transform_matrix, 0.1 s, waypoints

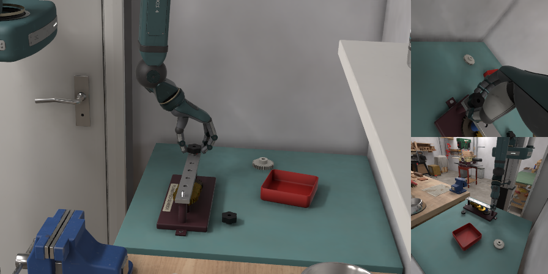R 488 155 102, 0 0 -100, 95 31 0, 33, tips 15 22 124, 21 70 126, 4 70 125. Camera 639 -1455 775, -7 93 -37, 100 9 3
matrix: -0.306 0.952 0.001 0.488 0.952 0.306 0.002 0.155 0.001 0.002 -1.000 0.102; gripper: 0.033; thumb: 0.015 0.022 0.124; index: 0.021 0.070 0.126; middle: 0.004 0.070 0.125

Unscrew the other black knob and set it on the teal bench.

matrix: -0.304 0.953 0.001 0.489 0.953 0.304 -0.002 0.155 -0.003 0.001 -1.000 0.102; gripper: 0.017; thumb: 0.016 0.029 0.123; index: 0.021 0.066 0.125; middle: 0.004 0.069 0.125
